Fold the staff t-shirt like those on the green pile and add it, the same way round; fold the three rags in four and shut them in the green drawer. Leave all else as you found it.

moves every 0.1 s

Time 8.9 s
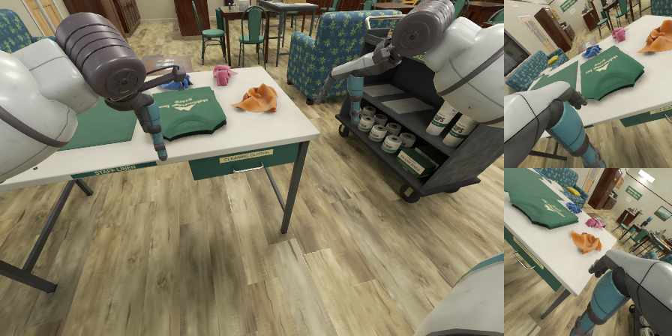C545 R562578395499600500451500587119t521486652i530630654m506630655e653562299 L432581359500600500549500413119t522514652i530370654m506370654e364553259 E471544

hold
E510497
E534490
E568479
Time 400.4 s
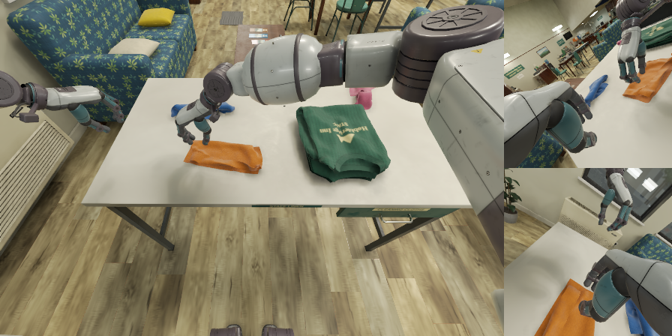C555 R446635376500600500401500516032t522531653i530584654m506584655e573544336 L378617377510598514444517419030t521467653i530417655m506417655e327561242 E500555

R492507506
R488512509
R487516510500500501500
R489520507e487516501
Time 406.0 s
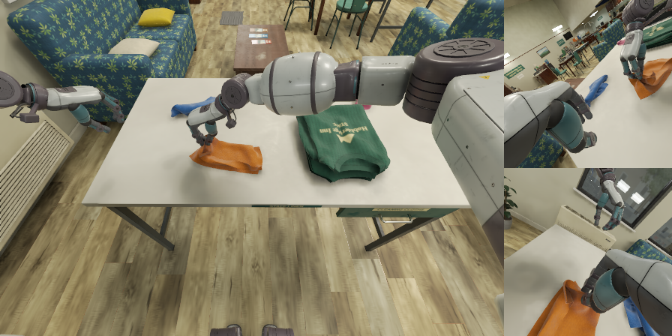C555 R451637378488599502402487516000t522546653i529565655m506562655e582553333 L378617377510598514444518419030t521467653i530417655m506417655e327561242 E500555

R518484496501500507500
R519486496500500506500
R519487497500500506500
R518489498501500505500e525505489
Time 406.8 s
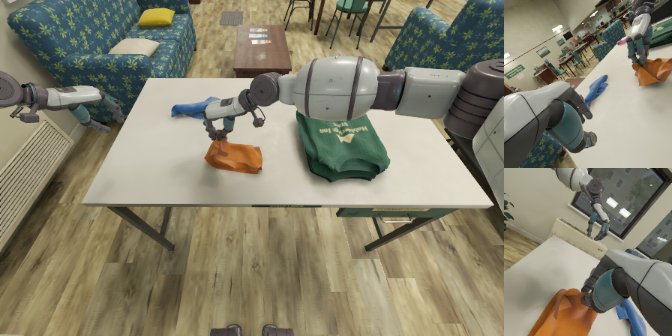C555 R464629376474597504405474516000t522546653i529564655m506562655e602557325 L378617377510598514444517419030t521467653i530417655m506417655e327561242 E500555

hold
hold
hold
hold
R495503501500500498500
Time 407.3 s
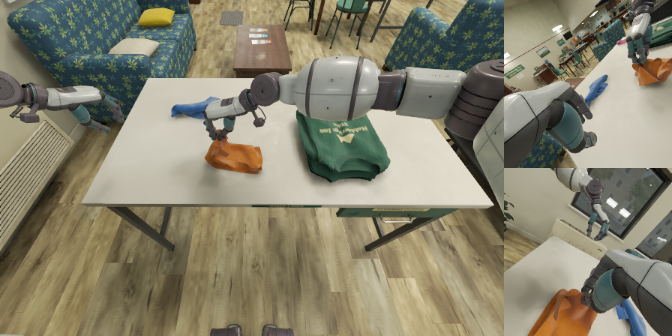C555 R464629376475597504405474516000t522546653i529564655m506562655e602557324 L378617377510598514444517419030t521467653i530417655m506417655e327561242 E500555

R490506502499500496500
R484509502499499494500
R482512502499499492500
R480513503499500491500e466485516
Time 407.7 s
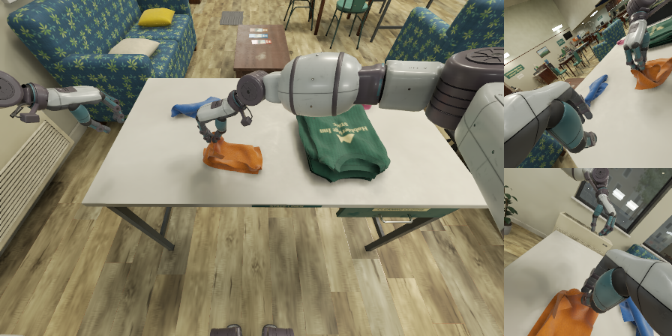C555 R457633377484599502403484516000t522546653i529564655m506562655e594555329 L378617377510598514444517419030t521467653i530417655m506417655e327561242 E500555

R480513503499500491500
R481513503499500492500
R482514503500500494500
R482513503500500496500
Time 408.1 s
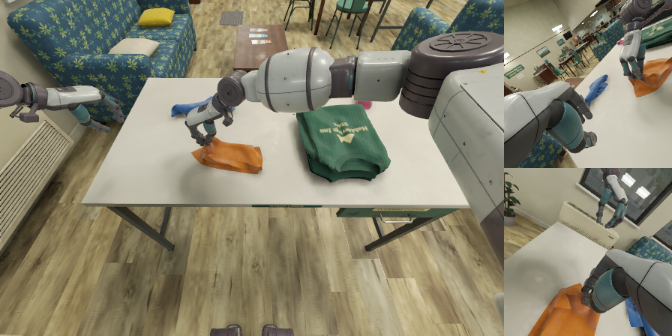C555 R450639378494600501401494516000t522546653i529565655m506562655e580551334 L378617377510598514444517419030t521467653i530417655m506417655e327561242 E500555

R483514503500500496500
R484516503500500496500e474502505
R485517503500500497500e476503504
R487516502
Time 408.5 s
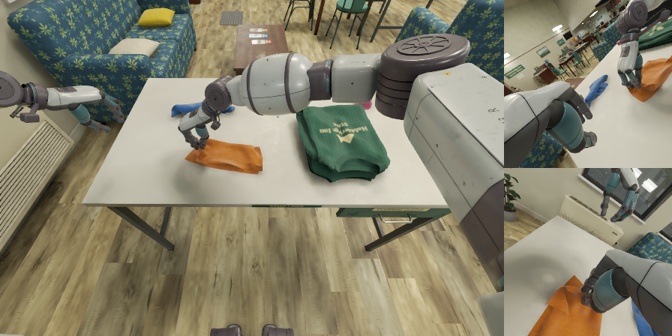C555 R443646380499600500401499516000t522546653i529565655m506562655e569553336 L378617377510598514444517419030t521467653i530417655m506417655e327561242 E500555

R490515502500500501500
R494510502
R497507501
R498504500501500501500
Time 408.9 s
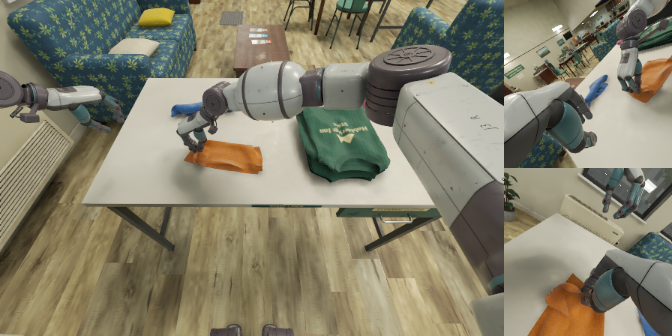C555 R440650380498600500401498516000t522546653i529565655m506562655e566558336 L378617377510598514444517419030t521467653i530417655m506417655e327561242 E500555

hold
hold
hold
R500501501
R500503501
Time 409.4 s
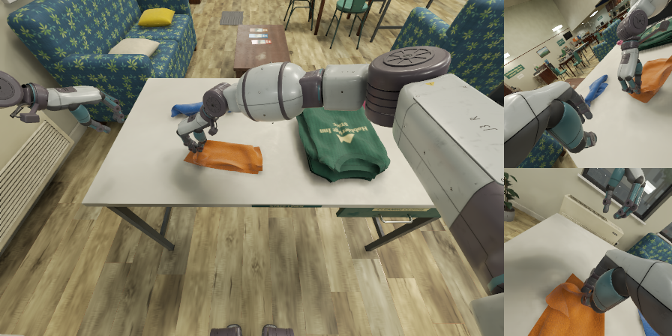C555 R440651380498600500401497516000t522546653i529565655m506562655e566558336 L378617377510598514444517419030t521467653i530417655m506417655e327561242 E500555

R500504500
R500503500t501518494m500493497
R498501500t501511496i500496497m500500498
R497501500t500496499i500510500m500512500
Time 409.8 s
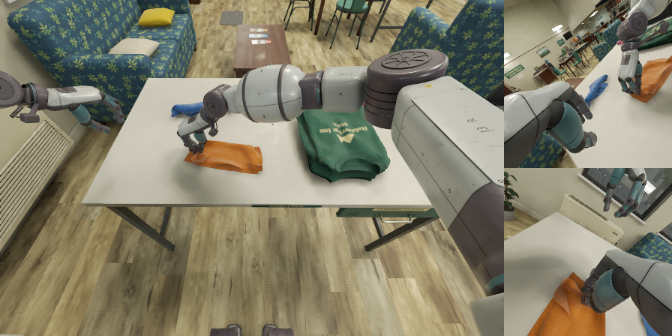C555 R440652380497600500401497516000t522546653i530565655m505562655e565559336 L378617377510598514444517419030t521467653i530417655m506417655e327561242 E500555

R496500500t500487500i500516501m500518501
R497500501t500483501i500516501m500514500
R497500501t500487501i500513500m500513500
R497500501t500495500i500506499
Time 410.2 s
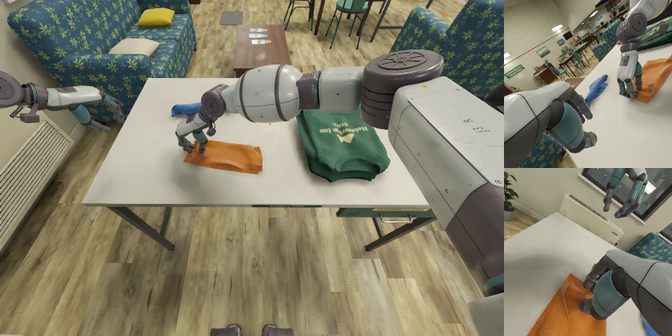C555 R438652381497600500401497516027t522533653i530582655m506580655e564560336 L378617377510598514444517419030t521467653i530417655m506417655e327561242 E500555

R497500500m500504500
R497500500m500501500
R496500501
R496500501
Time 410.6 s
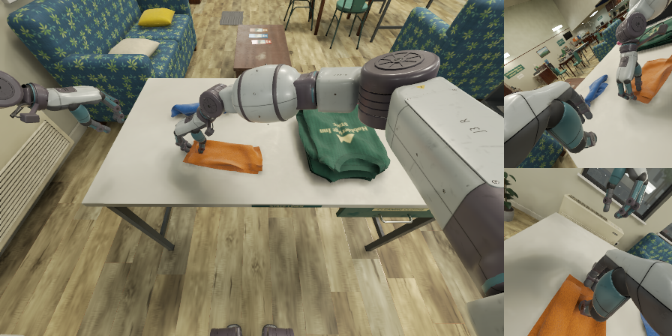C555 R437652381497600500401497516032t522532653i530584655m506584655e563560336 L378617377510598514444517419030t521467653i530417655m506417655e327561242 E500555

hold
hold
hold
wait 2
R500494500
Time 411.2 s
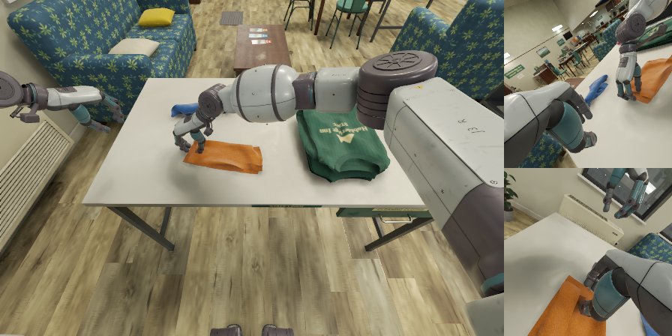C555 R436652381498600500401497516032t522532653i530584655m506584655e562560336 L378617377510598514444517419030t521467653i530417655m506417655e327561242 E500555

R500486500e502488502
R502478500e504482502
R504474500e507482502
R507473498e511483501
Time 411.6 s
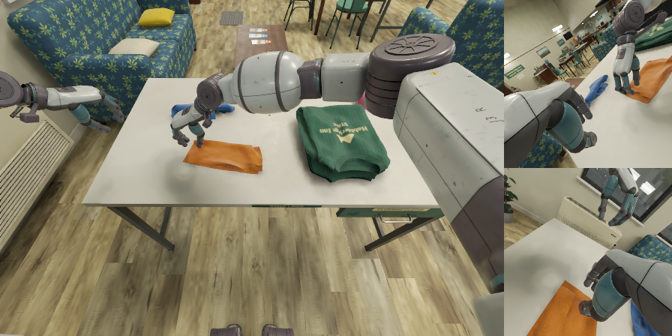C555 R437642381497600501401497516032t522532653i530584655m506584655e564553337 L378617377510598514444517419030t521467653i530417655m506417655e327561242 E500555

R512476497e516485499
R517478497e520485498
R520483495e522487497
R521489494
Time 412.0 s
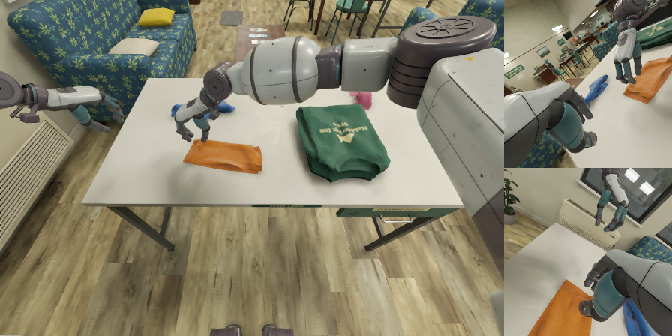C555 R445634378497600501401497516032t522532653i530585655m506584655e572547336 L378617377510598514444517419030t521467653i530417655m506417655e327561242 E500555

R519489496
R515494496
R510497497
R505499499
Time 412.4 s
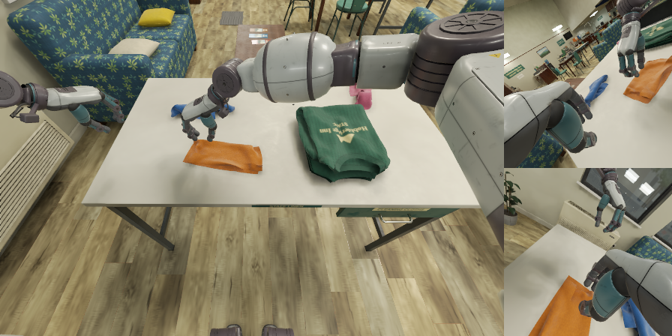C555 R451631377497600501401497516032t522532653i530584655m506584655e579545335 L378617377510598514444517419030t521467653i530417655m506417655e327561242 E500555

hold
R500500500
hold
R501500500500501500500 L501500500t500501500i500499500
R506500501500504500500 L505500501500499501500t500504500i500495500m500496500
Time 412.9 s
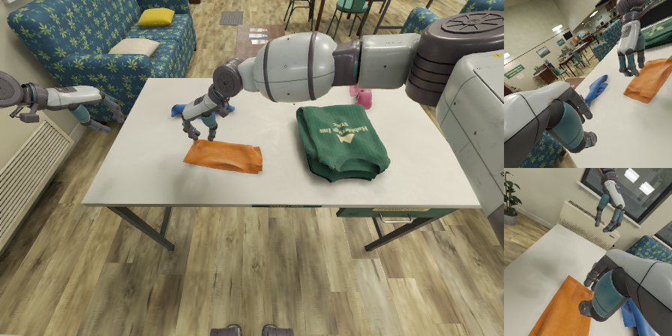C555 R451631377498600501401497516032t522532653i530585655m506584655e580545334 L378617377510598514444517419030t521467653i530417655m506417655e327561242 E500555

R512500501499508500500e509487498 L510500503499498501500t500508500i500492500m500492500
R518500500499512500500 L516500504498497501500t500509500i500491500m500491500
R522499501500514500500 L521501504498496501500
R523500501500516499500 L522501503498496501500
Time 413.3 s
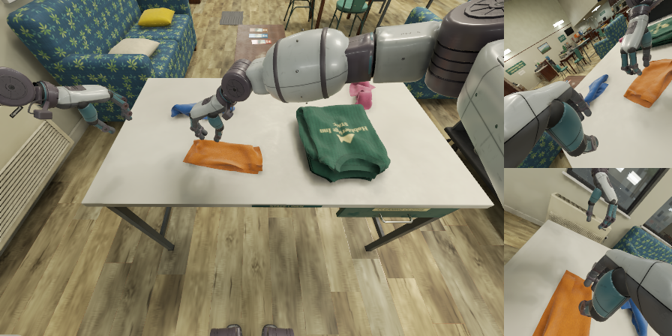C555 R458631378498600500405498532032t522532653i530585655m506584655e585538333 L384617379508599512447515416048t521476653i530408655m506408655e328563245 E500555

R523500501499516499500e514482495 L522501503498496501500
R522500501499516499500e515486494 L521502504498495501500
R521501502499516499500e515494494 L521503505498495501500
R520500502499516499500e515499494 L522503505498496501500
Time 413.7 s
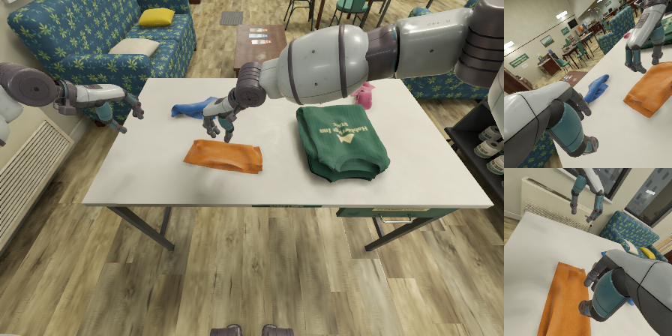C555 R468631379499600499416499554032t522532653i530585655m506584655e592533331 L393618380506599510453512413050t521477653i530407655m506407655e330567250 E500555

R520502501499516499500e515504494 L522505503497496501500
R519501502500516499500e515505494 L522504504498496501500
R518500502500517499500e512506495 L522504504498495502500
R517501501499517499500e512507495 L522506503498495501500
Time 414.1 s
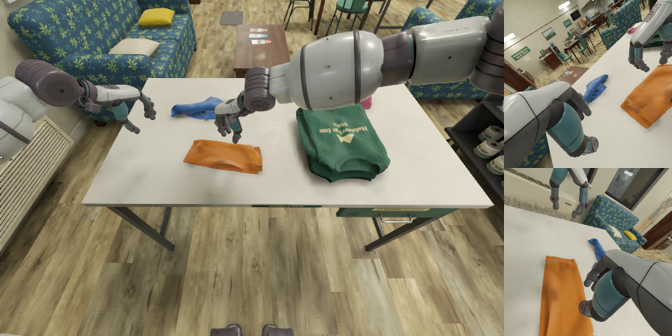C555 R476632379500600498431501573032t522532653i530585655m506584655e598535328 L403620382504600506459507409050t521477653i530407655m506407655e333573256 E500555

R517501502500516499500e509506496 L522505504498496501500
R516502501500516499500 L522506504498496501500
R515502502499516499500 L523506504498496501500
R515502502499516499500 L522507504498496501500
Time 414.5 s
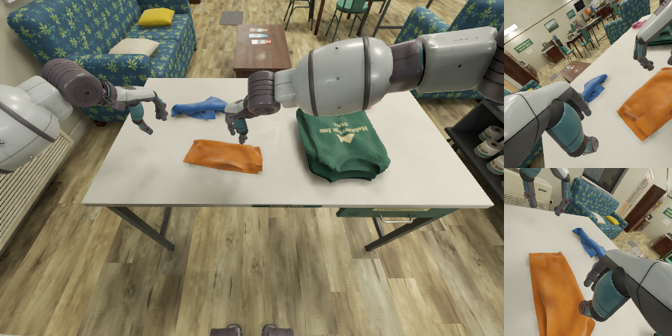C555 R482632380500600498448502586032t522532653i530585655m506584655e602538326 L411622383503600504464505407050t521477653i530407655m506407655e338578262 E500555

R514502502500516499500 L522508504498495502500
R513502502500516499500e502503499 L522508504498495502500
R512503502499516499500e500501500 L522508503498496501500
R512503501499516499500e498502501 L522509503498496501500
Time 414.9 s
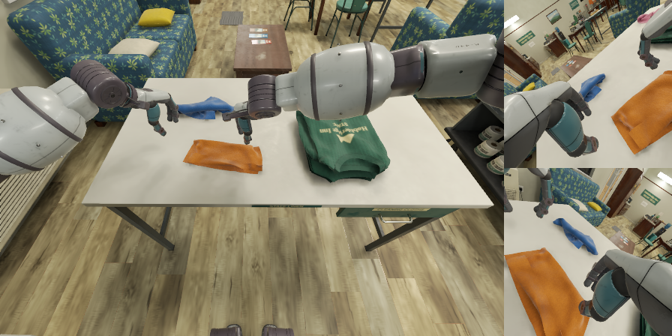C555 R489633381500600496473503596032t522532653i530585655m506584655e603540326 L421626385500600500471501404050t521477653i530407655m506407655e343584269 E500555

R511503501500516499500e498505501 L522510503498496501500
R511503502500516499500e496504502 L522510504498496501500
R511504502499515499500 L522511504498496501500
R510510502499510499500 L523518503498497501500
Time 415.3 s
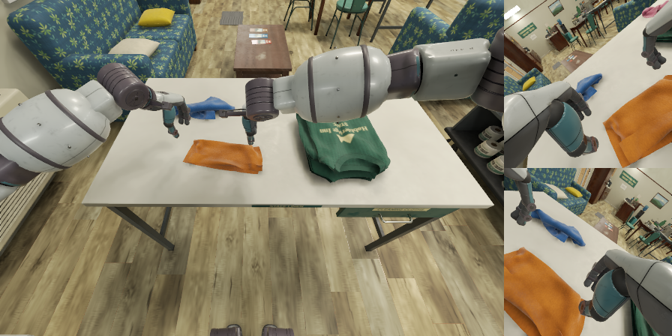C555 R494635381499600496497504600032t522532653i530585655m506584655e602542326 L431631386499600497477497403050t521477653i530407655m506407655e350590276 E500555

R509516502 L523524503
R507519501500501499500 L521527503
R505518501e500508500 L517525502e510511504
R503514501e499505500 L511519501
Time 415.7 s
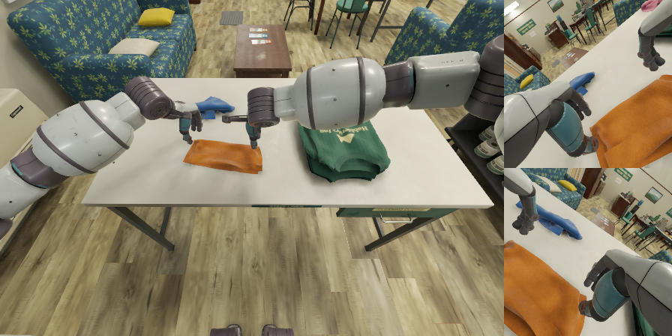C555 R497642382500600495501505600032t522532653i530585655m506584655e602546326 L440641387499600496478496402050t521477653i530407655m506407655e356596280 E500555

R502511500e499505500 L507514500
L504507500
hold
hold
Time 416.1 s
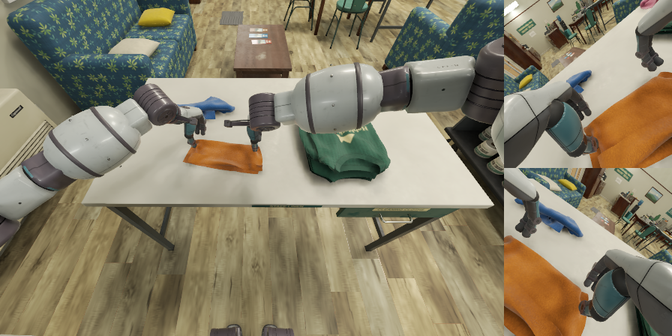C555 R498645382500600495501505600032t522532653i530585655m506584655e602547326 L442645387499600496478496402050t521477653i530407655m506407655e358597280 E500555

hold
R500503500 L502499500
R499505501 L505499500
R499508501 L506501500
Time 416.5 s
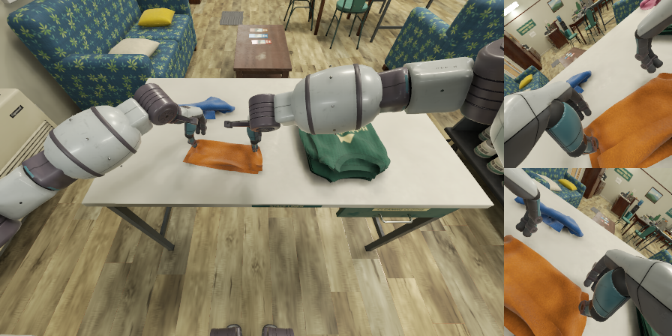C555 R498646382500600495501505600032t522532653i530585655m506584655e602548326 L443645387499600496478496402050t521477653i530407655m506407655e358598281 E500555

R499509500 L505504500
R499509499 L503508500
R499507500 L501510500
R500505500 L500510500
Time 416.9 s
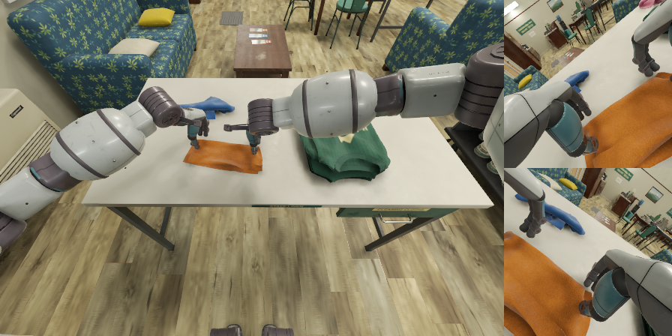C555 R497649382500600495501505600032t522532653i530585655m506584655e601551326 L444648387499600496478496402050t521477653i530407655m506407655e359599281 E500555

R500504500 L500508500
R500504500 L500507500
L500505500
hold
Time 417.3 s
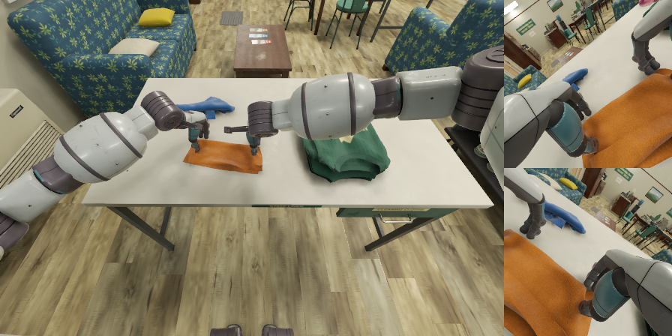C555 R497651382500600495501505600032t522532653i530585655m506584655e601552326 L444650387499600496478496402050t521477653i530407655m506407655e360600280 E500555

hold
hold
L500501500
hold
L500501500
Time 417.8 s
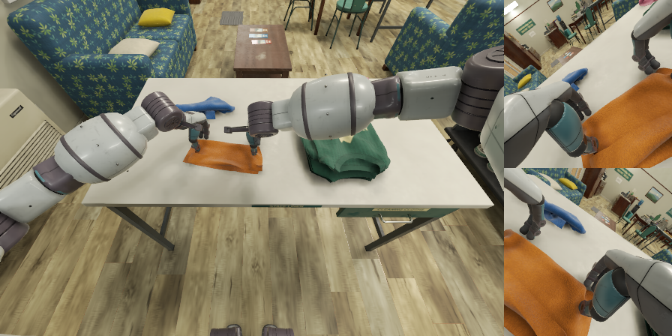C555 R497651382500600495501505600032t522532653i530585655m506584655e601552326 L444651387499600496478496402050t521477653i530407655m506407655e360601280 E500555

L500501500
hold
L500501500
L500501500
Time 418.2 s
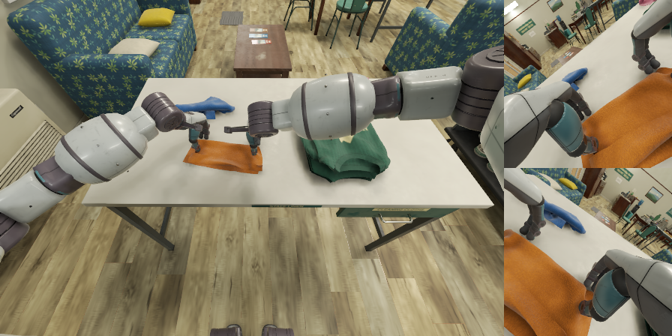C555 R497651382500600495501505600032t522532653i530585655m506584655e601552326 L444651387499600496478496402050t521477653i530407655m506407655e360601280 E500555

hold
L500501500
L500502500
hold
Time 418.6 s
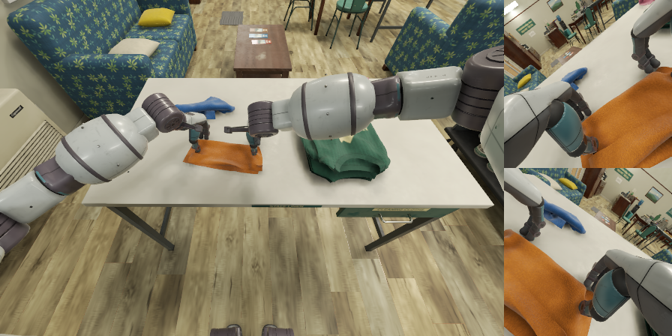C555 R497651382500600495501505600032t522532653i530585655m506584655e601552326 L444652387499600496478496402050t521477653i530407655m506407655e360601280 E500555

L500501500
hold
L500501500
L500501500
L500501500
